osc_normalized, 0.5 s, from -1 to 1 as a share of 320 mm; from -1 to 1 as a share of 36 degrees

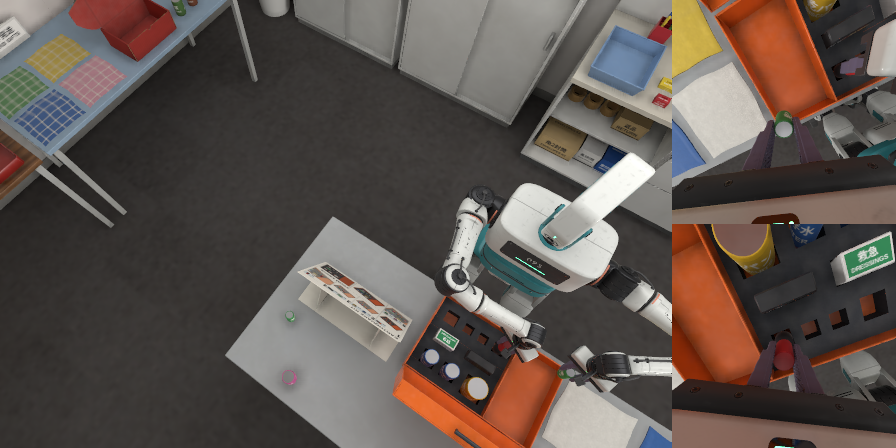R 330 111 100, 0 0 -100, -49 -87 0, 29. L 311 300 198, 0 0 -100, -32 -95 0, 32. Base. Camera 836 -236 1675, -32 -25 -92, -59 81 -2

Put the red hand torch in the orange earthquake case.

[0.000, 0.001, -0.051, 0.000, 0.000, 0.000, 1.00, 0.000, 0.000, 0.000, 0.000, 0.000, 0.000, 1.00, 0.000, 0.000, 0.000]
